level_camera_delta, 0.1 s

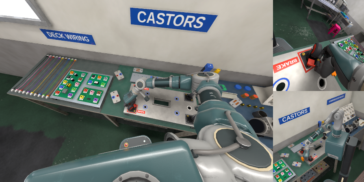R -48 673 259, 1 100 -8, -90 -3 -43, 1, tips 18 34 107, 18 57 108, 6 44 71, -10 41 64, -21 39 57. Base. Head -10 60. Camera 718, 0 87 50, 100 0 0

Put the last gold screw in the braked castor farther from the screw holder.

R500500500500500500499t500500500i500499500m500500501r500500500l500500500 B500500500 E501500
